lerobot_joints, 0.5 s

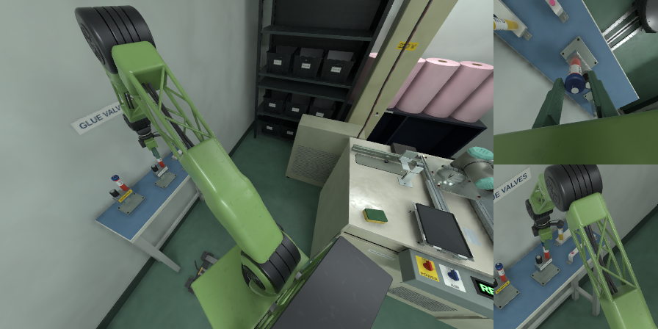R joints -6 45 99 0 36 -84, 883 81 208, 0 0 -100, -100 0 0, 41. Torso joints 816. Base. Camera 1 142 877, 52 -45 -73, -65 -76 0
{"j1.pos": -5.6, "j2.pos": 44.7, "j3.pos": 99.1, "j4.pos": 0.0, "j5.pos": 36.3, "j6.pos": -84.4, "grip.pos": 39, "t1.pos": 815.6, "forward.pos": 0.0, "left.pos": 0.0, "turn_left.pos": 0.0}

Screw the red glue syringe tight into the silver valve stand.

{"j1.pos": -5.6, "j2.pos": 44.7, "j3.pos": 99.1, "j4.pos": 0.0, "j5.pos": 36.3, "j6.pos": -84.3, "grip.pos": 25, "t1.pos": 815.6, "forward.pos": 0.0, "left.pos": 0.0, "turn_left.pos": 0.0}
